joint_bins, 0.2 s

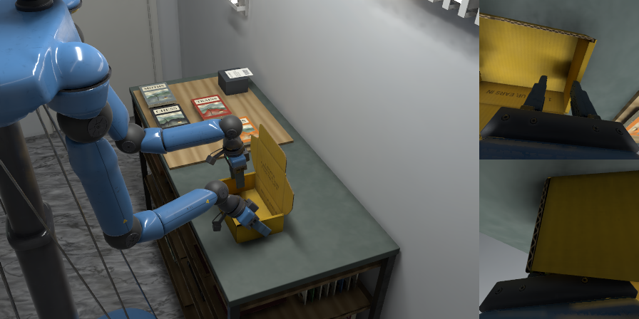R joints -21 0 88 -28 -55 26, 552 -128 34, 65 -17 -74, 0 98 -22, 23. L joints -18 18 85 -3 -96 16, 542 78 85, 11 1 -99, 2 100 2, 44. Torso joints 845. Base. Camera 30 -1215 1189, 30 75 -59, 93 -37 1

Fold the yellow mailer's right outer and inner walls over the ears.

126 129 125 120 127 131 50 128 128 128 128 128 128 118 128 128 128 128
